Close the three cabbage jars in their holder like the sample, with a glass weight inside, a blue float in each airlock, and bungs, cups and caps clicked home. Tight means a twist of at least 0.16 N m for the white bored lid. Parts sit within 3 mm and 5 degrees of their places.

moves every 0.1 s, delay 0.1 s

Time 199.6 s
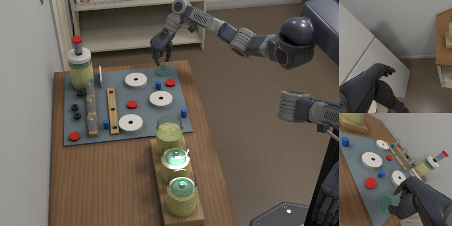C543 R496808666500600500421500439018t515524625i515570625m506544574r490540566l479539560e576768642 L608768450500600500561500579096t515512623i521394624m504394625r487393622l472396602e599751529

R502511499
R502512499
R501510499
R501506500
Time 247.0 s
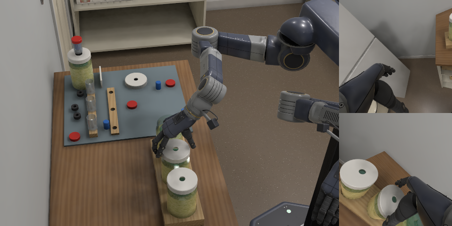C543 R507783514499600500404500474096t515488623i524606624m506606625r490541564l479539558e534739600 L608768450500600500561500579096t515512623i521394624m504394625r487393622l472396602e599751529

R502499500t500502501i500496501m500497500r500499502
R502499501t500504501i500493501m500494500
Rt500504501i500493501
Rt500507501i500495500m500494500
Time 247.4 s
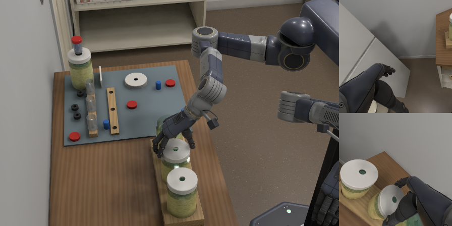C543 R507783514500600500403500474095t515491624i524600626m506602625r490540566l478539559e534739600 L608768450500600500561500579096t515512623i521394624m504394625r487393622l472396602e599751529

Rt500506500i500495500m500494500
Rt500503500i500501500m500494500
Rt500499500m500499500
Rt501517502i499491501m500493500r500500499l500500499
Rt502539500i499480501m500483499r500500497l501500497
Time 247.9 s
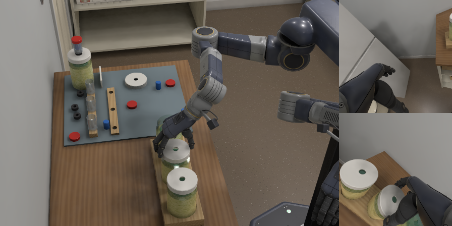C543 R507783514499600500403500474089t515494624i524599625m506597625r490540566l478539559e534740600 L608768450500600500561500579096t515512623i521394624m504394625r487393622l472396602e599751529

Rt503557493i498471500m499473497
Rt503556492m500473497r500500497l501501497
R501500500i497472499m500473496r500500497l501500498
R501501500t504555491r500500497l500500498
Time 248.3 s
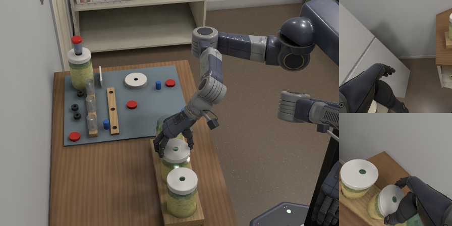C543 R507783514500600500403500474083t514498625i525596626m506596625r490540562l479540556e534740600 L608768450500600500561500579096t515512623i521394624m504394625r487393622l472396602e599751529

R501502500500502500500r500500497l500500498
R501504500500506500500
R501505500500514500500r500501497l500501498
R501505500500523500500
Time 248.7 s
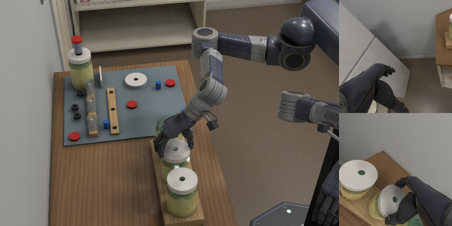C543 R507783514499600500402499480083t511498624i525595625m506596625r491540559l479540554e534740599 L608768450500600500561500579096t515512623i521394624m504394625r487393622l472396602e599751529

R501505500500524499500t509555492l500501498e496500477
R501505500500520499500t511555492r499501499e497499480
R501505501500518500500e498501483
R502505501501517500500e498501482
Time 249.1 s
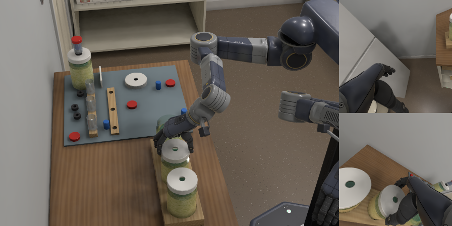C543 R507783514499600499401500511083t512497624i525595625m506596625r490541557l478541551e532739591 L609768450500600500561500579096t515512623i521394624m504394625r487393622l472396602e600751530

R502506500501517499500t510555492r500502499l500501499
R502506500500517499500e499498483
R501506500500512500500e499496489
hold
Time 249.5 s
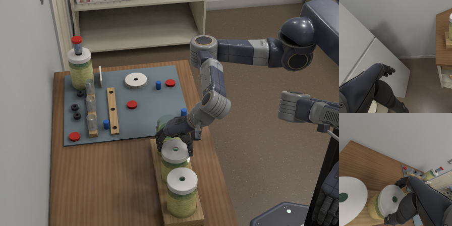C543 R507783514500600500406500533083t514497624i525595625m506595625r490543556l478542551e532738584 L609768450500600500561500579096t515512623i521394624m504394625r487393622l472396602e599751529

R501505501
hold
Rt509548495i496476500m499477498
R501504501t504520501i498490501m500490500
R501501501t500499500i500501500m500501500e500495500
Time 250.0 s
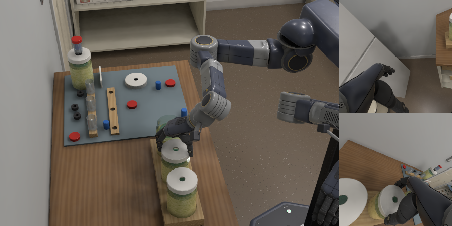C543 R507783514500600500406500534083t513497624i525595625m506596625r490543556l478542551e532737583 L608768450500600500561500579096t515512623i521394624m504394625r487393622l472396602e599752529

R501499501t500498500i500502500m500502500e500490499
R502498500t500498500i500503500m500503500e501489499
R502496500t500498500i500504500m500504500e500492499
R501494500t501495499i500508499m500509500r500499504l500499503
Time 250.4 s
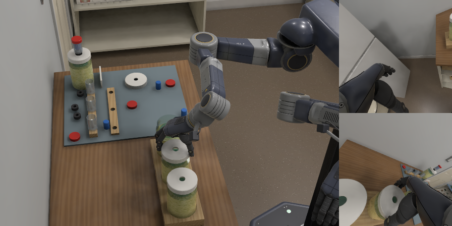C543 R507783514500600500406500535090t512493624i525598625m506598625r490543556l478542551e532734583 L608768450500600500561500579096t515512623i521394624m504394625r487393622l472396602e599752529

R501488501t502495499i499506499
R501484504i499504499r500498507l501498506e502486503
R498479513500498500500i499501500l500499503e504475514
R494480524500497500500i499501500r500501503l501498503e505480527
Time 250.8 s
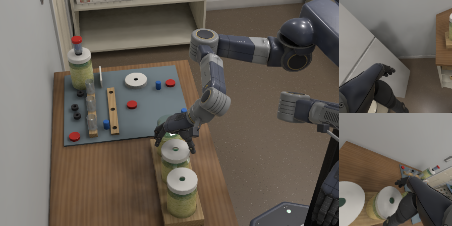C543 R507778515500600500407500536096t514488623i525605624m506606625r490541560l478540554e532730584 L608768450500600500561500579096t515512623i521394624m504394625r487393622l472396602e599752529

R490485537500495500500t501500500r500500502l501499503e507489541
R488492547500494500500r500500502
R487498551500493500500r500499502
R486502551500493500500m500500501l500500501e519506553
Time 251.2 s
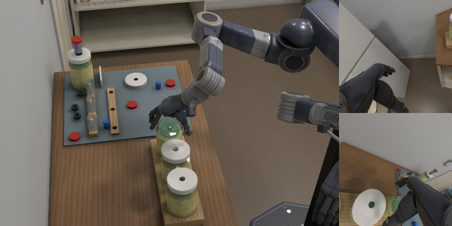C543 R503772530500600500404500529096t515488623i524606624m506607625r490541565l479539559e536724601 L608768450500600500561500579096t515512623i521394624m504394625r487393622l472396602e599752529

R486504550500493500500e523507551
R487505550500493500500e525516547 L502500499
R487508550500493500500e527518542
R486509550500494500500e530517540
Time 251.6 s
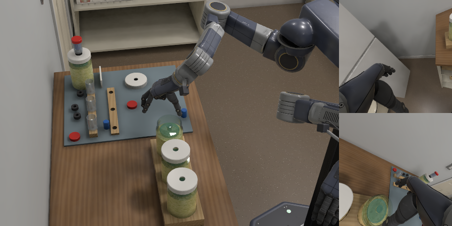C543 R496774553500600500402500518096t515488623i524606624m506607626r490540566l479539559e545728624 L608768450500600500561500579096t515512623i521394624m504394625r487393622l472396602e599752529

R487510550500494500500e530514533
R487511550500493500500e532514531
R487511550500493501500e532515526
R487512550500494501500e529514521
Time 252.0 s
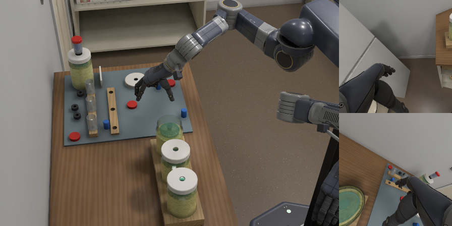C543 R489779575501600500400501508096t515488623i524606624m506607626r490540566l479539559e559735639 L608768450500600500561500579096t515512623i521394624m504394625r487393622l472396602e599751529

R487514549500494500500e526514517
R487514549501493500500e521513512
R487515548501493501500e518515509
R487515548500494501500e514515506
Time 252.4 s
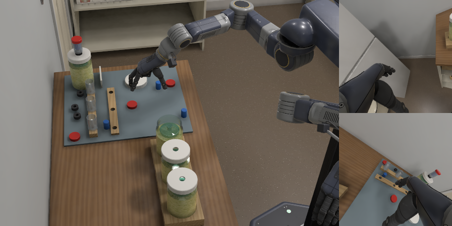C543 R483785597501600500400501498096t515488623i524606624m506607626r490540566l479539559e571741647 L608768450500600500561500579096t515512623i521394624m504394625r487393622l472396602e599752529

R488516549500494500500e512516504
R488516548500493500500e506515501
R487518547500493501500e503515499
R487519547501494501500e497514496
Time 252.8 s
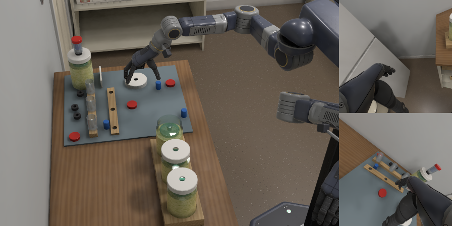C543 R477792619501600499401501488096t515488623i524606624m506607626r490540566l479539559e576748649 L608768450500600500561500579096t515512623i521394624m504394625r487393622l472396602e599751529

R488521546501494501500e492513494
R489522543500494500500
R491522537501495500500
R493521528501496501500
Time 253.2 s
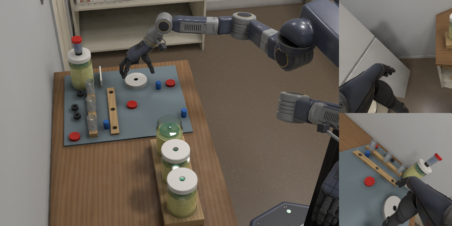C543 R471802639501600499402500479096t515488623i524606624m506607626r490540566l479539559e573754646 L608768450500600500561500579096t515512623i521394624m504394625r487393622l472396602e599752529

R496516518501497501500
R499510508
R501505503
R501502501
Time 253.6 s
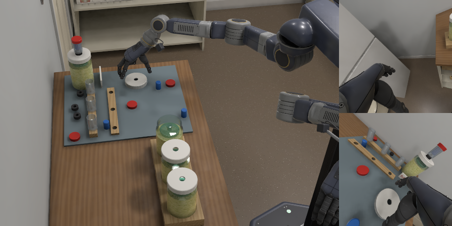C543 R468810648500600500403500474096t515488623i524606624m506607626r490540566l479539559e569757643 L608768450500600500561500579096t515512623i521394624m504394625r487393622l472396602e598751529

hold
hold
hold
hold
R502503500
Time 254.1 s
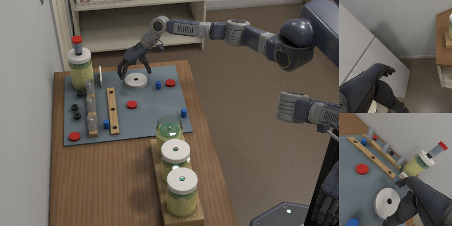C543 R468811648500600500403500474096t515488623i524606624m506607626r490540566l479539559e568757643 L608768450500600500561500579096t515512623i521394624m504394625r487393622l472396602e599751529

R502508499
R501512499
R501512500
R501509500
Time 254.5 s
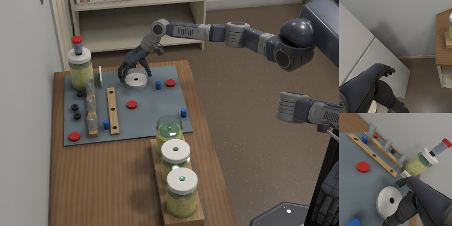C543 R468815648500600500403500474096t515488623i524606624m506607626r490540566l479539559e568759642 L608768450500600500561500579096t515512623i521394624m504394625r487393622l472396602e599751529

R502506499
hold
R502500500
R501499500
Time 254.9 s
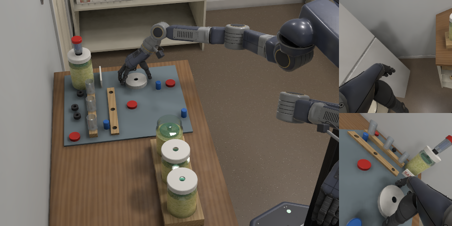C543 R468818648500600500403500474096t515488623i524606624m506607626r490540566l479539559e568761641 L608768450500600500561500579096t515512623i521394624m504394625r487393622l472396602e599751529

hold
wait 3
R502500500t500509501i500496501m500496499
R502501500t500510501i500495501m500495499
Rt500509501i500494501m500495500
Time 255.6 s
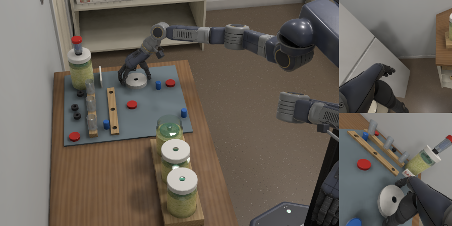C543 R468818648500600500403500474096t515493624i524603625m506604625r490540566l479539559e568761641 L608768450500600500561500579096t515512623i521394624m504394625r487393622l472396602e599751529

Rt500507500i500494500m500494500
Rt500502500i500499500m500494500
Rm500499500
Rt500516501i500492502m500494501r500500499l500501499
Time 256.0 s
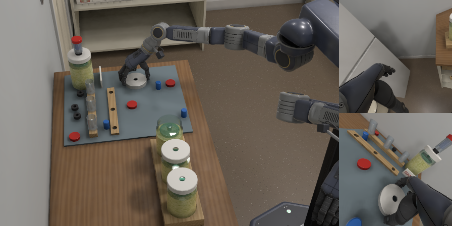C543 R468818648500600500403500474087t516498624i524601625m506599625r490540566l479539559e568761641 L608768450500600500561500579096t515512623i521394624m504394625r487393622l472396602e599751529

Rt500530499i499484502m500487500r500500497l501501498
Rt501541496i499478502m500480499l501500497
R501498499r500500497l501500497
R501493499500499500500t502540496i498479502m500479499r500500497
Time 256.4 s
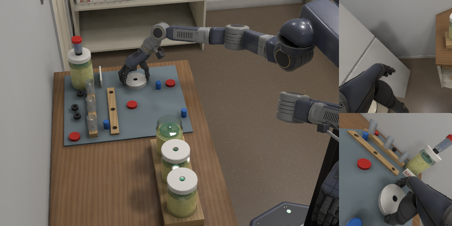C543 R468818648500600500403500474084t515500624i524599625m506599625r490540563l479539557e568761641 L608768450500600500561500579096t515512623i521394624m504394625r487393622l472396602e599751529

R502486497500498500500r500500497l500500498e500491503
R505477490500496500500r500500497l500500498
R508470482500492500500
R511466472500487500500t503540495r500501497l500501498
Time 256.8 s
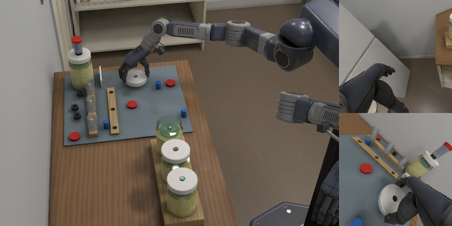C543 R469811645500600500405500470084t515500624i524599625m506599625r490540559l479539554e569758643 L608768450500600500561500579096t515512623i521394624m504394625r487393622l472396602e598751529

R514466464499484500500
R515469460499482500500e502491504
R515472459500481500500r499501499l500501499e500489503
R515476459500481500500e498492501
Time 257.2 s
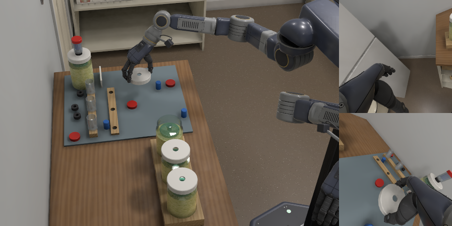C543 R474798630500600500415500447084t516500624i524599625m506599625r490541557l479540552e572755645 L608768450500600500561500579096t515512623i521394624m504394625r487393622l472396602e599751529

R515478458499481500500e495493499
R515479458499481500500i498478501r500501499l500501499e492495497
R515480459500481500500e489496495
R515482459500481499500e489495494
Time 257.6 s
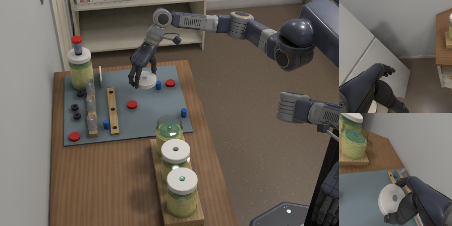C543 R480788612499600500434500425084t516500624i524599625m506599625r490542556l478542551e571751646 L608768450500600500561500579096t515512623i521394624m504394625r487393622l472396602e599752529

R515483459500481500500e487495493
R515484459499481500500e486495492
R515485459499482500500e485495491
R515485459500482500500e483494489
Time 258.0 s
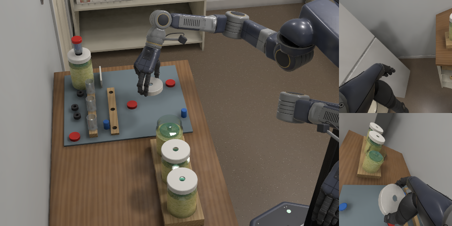C543 R486781594500600500458500409084t516500624i524599625m506599625r490543556l478542551e566749643 L608768450500600500561500579096t515512623i521394624m504394625r487393622l472396602e599751529

R516486458500481500500e481494487
R515488459500481500500e480494485
R515489459500482499500e481495484
R515490459500482499500e479495481
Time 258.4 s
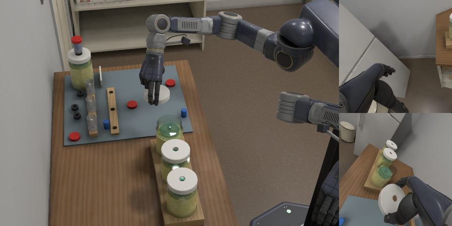C543 R492776575500600500486500401084t516500624i524599625m506599625r490543556l478542551e558746638 L608768450500600500561500579096t515512623i521394624m504394625r487393622l472396602e599752529

R515492459500481500500e480496480
R515493459499481500500e480497478
R515496460499482500500e480499476
R514500463500483500500e482500476
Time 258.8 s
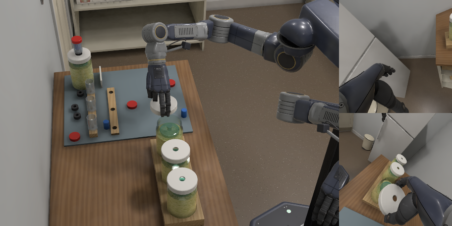C543 R498773557500600500514500401084t516500624i524599625m506599625r490543556l478542551e549744629 L608768450500600500561500579096t515512623i521394624m504394625r487393622l472396602e599752529

R512504468500485500500e485501478
R509507480500491500500
R505508491500496500500
R503505497
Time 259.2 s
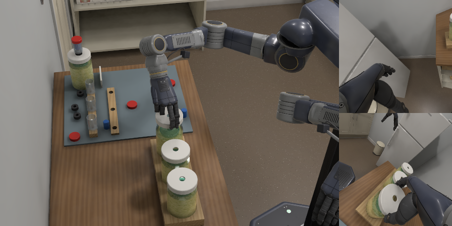C543 R502775546500600500532500405084t516500624i524599625m506599625r490543556l478542551e543745621 L608768450500600500561500579096t515512623i521394624m504394625r487393622l472396602e599752529

hold
Rt501540495i498478502
hold
hold
R501503501
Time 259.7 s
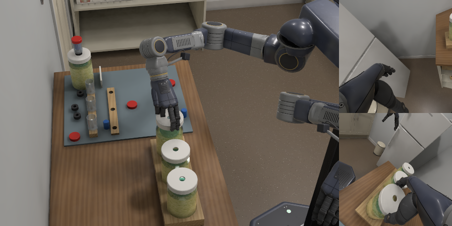C543 R503776545500600500533500406084t515500624i524599625m506599625r490543556l478542551e543746620 L608768450500600500561500579096t515512623i521394624m504394625r487393622l472396602e599752529

R501507502
R501509502
R502508501
R502506500
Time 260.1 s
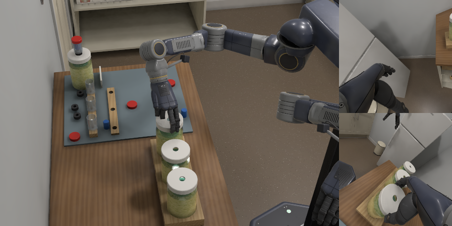C543 R502780546500600500533500406084t515500624i524599625m506599625r490543556l478542551e544748621 L608768450500600500561500579096t515512623i521394624m504394625r487393622l472396602e599752529

R501504499
R501503499
R502503500500503500500
R502502500500520500500e511501516
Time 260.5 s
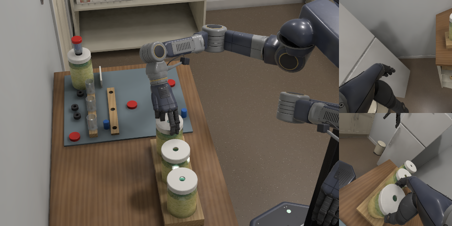C543 R502782546500600500532500405084t515500624i524599625m506599625r490543556l478542551e544749621 L608768450500600500561500579096t515512623i521394624m504394625r487393622l472396602e599752529

R502503500500538500500
R503503500500546500500
R503502500500547500500e520492525
R502502499499546500500
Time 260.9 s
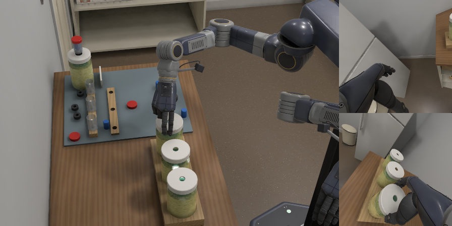C543 R503782546500600501478501403083t514501624i524599625m506599625r490543556l478542551e551749630 L609768450500600500561500579096t515512623i521394624m504394625r487393622l472396602e599752529

R502503499499545500500
R502502499500544500500e499488500
R502502498500544500500
R502503498500545500500
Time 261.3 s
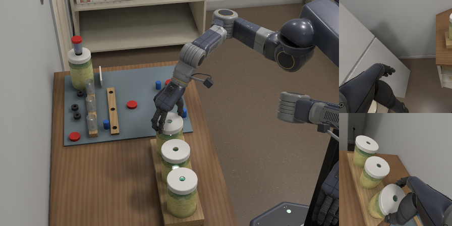C543 R503782546501600500422501438083t514501624i524599625m506599625r490543556l478542551e554742634 L608768450500600500561500579096t515512623i521394624m504394625r487393622l472396602e599752529

R502502498500546500500t504539496
R501502498500548501500e474486467
R501502498500548501500
R501502498501548500500
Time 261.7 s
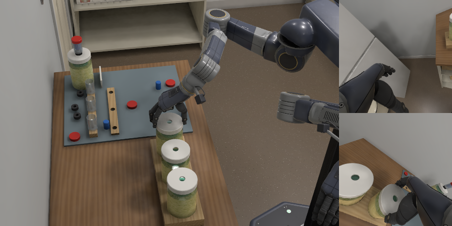C543 R503782545500600499400500503084t515500624i524599625m506599625r490543556l478542551e545737624 L608768450500600500561500579096t515512623i521394624m504394625r487393622l472396602e599752529

R501503498501548500500e478484454
R501502499501536501500e486477464
R501501499501517501500
hold
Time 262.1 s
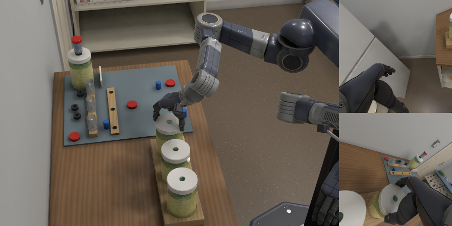C543 R503782545500600500418500557084t515500624i524599625m506599625r490543556l478542551e537731607 L608768450500600500561500579096t515512623i521394624m504394625r487393622l472396602e599752529

hold
Rt504537497i498479502m501480500
R500500500t501518500i499490501m500490500e501493501
R499499501500500500500t499500500i500501500m500501500e502489501
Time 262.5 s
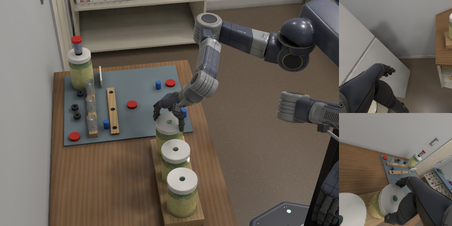C543 R503782545500600500419500558084t515500624i524599625m506599625r490543556l478542551e536730606 L608768450500600500561500579096t515512623i521394624m504394625r487393622l472396602e599752529

Rt500499500i500502500m500502500
R500499501t500498500i500503500m500503500
Rt500498500i500503500m500504500
R501499500501497501500t501491499i500505499m500506500r500499502l500499502
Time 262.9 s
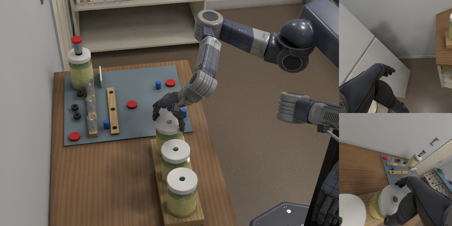C543 R502782545500600500419501558091t514496624i524602625m506601625r490543556l478542551e537728606 L608768450500600500561500579096t515512623i521394624m504394625r487393622l472396602e599752529

R501499500500480500500t501489498r500499504e508491516
R502499500500462500500t501492498r500497505l501498505
R503499501500454500500t500499500m501500500r500499506l501499503
R503499500500452500500
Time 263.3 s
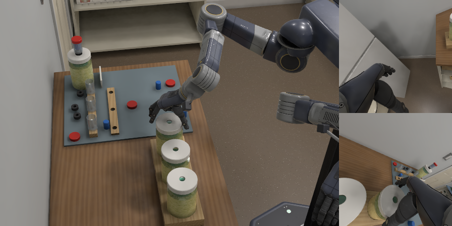C543 R502782545500600501403500524096t515485622i524606624m506607625r490540561l478540555e540725614 L608768450500600500561500579096t515512623i521394624m504394625r487393622l472396602e599752529

R502499499499452500500t500502501r500501503l501499503
R501499499499452500500r500500502e524517533
R501499499499455500500r500500502l500499503
R501498500499457501500
